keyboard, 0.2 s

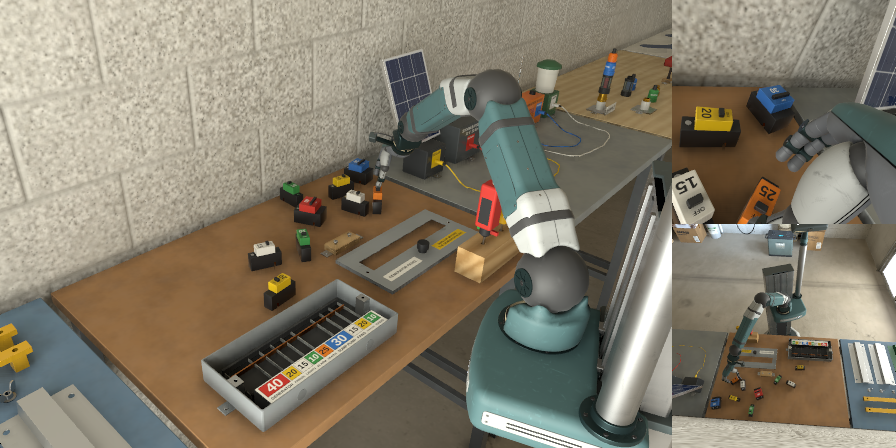R 132 691 1452, -28 96 2, 6 0 100, 58, tips 15 11 124, 21 83 125, 4 83 125. Base. Camera 1588, 1 50 86, 100 -2 0

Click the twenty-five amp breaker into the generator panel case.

> f7
